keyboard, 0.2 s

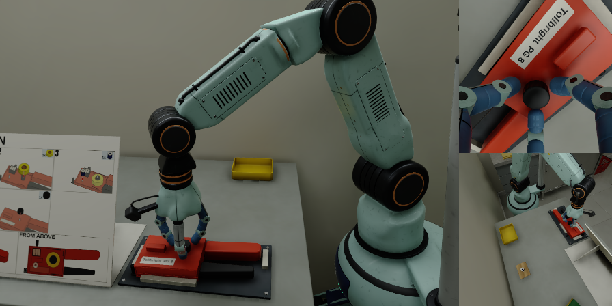R -108 450 491, -1 100 0, -7 0 100, 35, tips 0 -26 147, 22 12 146, -22 13 147. Camera 508, -1 44 90, 100 3 0

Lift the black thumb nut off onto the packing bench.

> e23
